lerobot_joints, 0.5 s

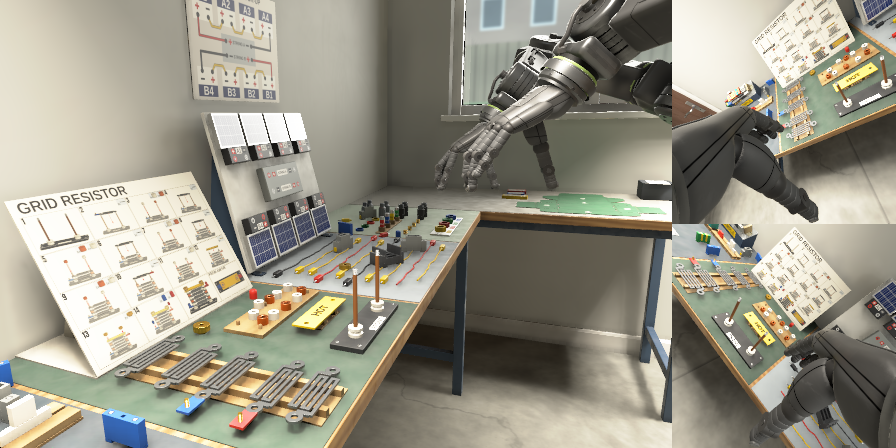R joints 120 48 -119 125 66 -63 85, 490 -144 250, -2 6 -100, 100 0 -2, 81, tips 13 -10 103, 18 89 104, 3 90 105, -11 90 102, -24 88 86. L joints 125 51 -116 124 72 -68 77, 493 164 296, 0 0 -100, -100 0 0, 81, tips 13 10 103, 18 -89 104, 3 -90 105, -11 -90 102, -24 -88 86. Torso joints 744. Base. Camera 654 779 378, 9 -97 -22, -100 -9 -2
{"right_j1.pos": 120.2, "right_j2.pos": 48.1, "right_j3.pos": -119.4, "right_j4.pos": 125.1, "right_j5.pos": 66.0, "right_j6.pos": -63.0, "right_j7.pos": 85.4, "right_grip.pos": 100, "right_thumb_x.pos": 12.5, "right_thumb_y.pos": -10.4, "right_thumb_z.pos": 103.3, "right_index_x.pos": 17.7, "right_index_y.pos": 89.0, "right_index_z.pos": 104.3, "right_middle_x.pos": 3.3, "right_middle_y.pos": 89.6, "right_middle_z.pos": 105.3, "right_ring_x.pos": -10.5, "right_ring_y.pos": 89.9, "right_ring_z.pos": 102.2, "right_little_x.pos": -23.7, "right_little_y.pos": 87.9, "right_little_z.pos": 85.8, "left_j1.pos": 125.1, "left_j2.pos": 50.5, "left_j3.pos": -116.2, "left_j4.pos": 124.0, "left_j5.pos": 72.5, "left_j6.pos": -68.1, "left_j7.pos": 77.2, "left_grip.pos": 100, "left_thumb_x.pos": 12.6, "left_thumb_y.pos": 10.3, "left_thumb_z.pos": 103.3, "left_index_x.pos": 17.7, "left_index_y.pos": -89.0, "left_index_z.pos": 104.3, "left_middle_x.pos": 3.3, "left_middle_y.pos": -89.5, "left_middle_z.pos": 105.3, "left_ring_x.pos": -10.6, "left_ring_y.pos": -90.1, "left_ring_z.pos": 102.1, "left_little_x.pos": -23.7, "left_little_y.pos": -87.9, "left_little_z.pos": 85.7, "t1.pos": 743.8, "forward.pos": 0.0, "left.pos": 0.0, "turn_left.pos": 0.0}

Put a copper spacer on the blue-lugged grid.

{"right_j1.pos": 123.1, "right_j2.pos": 46.1, "right_j3.pos": -122.6, "right_j4.pos": 124.9, "right_j5.pos": 65.5, "right_j6.pos": -63.6, "right_j7.pos": 85.6, "right_grip.pos": 100, "right_thumb_x.pos": 12.5, "right_thumb_y.pos": -10.3, "right_thumb_z.pos": 103.3, "right_index_x.pos": 17.8, "right_index_y.pos": 89.0, "right_index_z.pos": 104.3, "right_middle_x.pos": 3.3, "right_middle_y.pos": 89.6, "right_middle_z.pos": 105.3, "right_ring_x.pos": -10.6, "right_ring_y.pos": 89.9, "right_ring_z.pos": 102.2, "right_little_x.pos": -23.7, "right_little_y.pos": 87.8, "right_little_z.pos": 85.8, "left_j1.pos": 125.0, "left_j2.pos": 50.5, "left_j3.pos": -116.2, "left_j4.pos": 124.0, "left_j5.pos": 72.4, "left_j6.pos": -68.1, "left_j7.pos": 77.2, "left_grip.pos": 100, "left_thumb_x.pos": 12.6, "left_thumb_y.pos": 10.3, "left_thumb_z.pos": 103.3, "left_index_x.pos": 17.7, "left_index_y.pos": -89.0, "left_index_z.pos": 104.3, "left_middle_x.pos": 3.3, "left_middle_y.pos": -89.5, "left_middle_z.pos": 105.3, "left_ring_x.pos": -10.6, "left_ring_y.pos": -90.1, "left_ring_z.pos": 102.1, "left_little_x.pos": -23.7, "left_little_y.pos": -87.9, "left_little_z.pos": 85.7, "t1.pos": 744.2, "forward.pos": 0.0, "left.pos": 0.0, "turn_left.pos": 0.0}
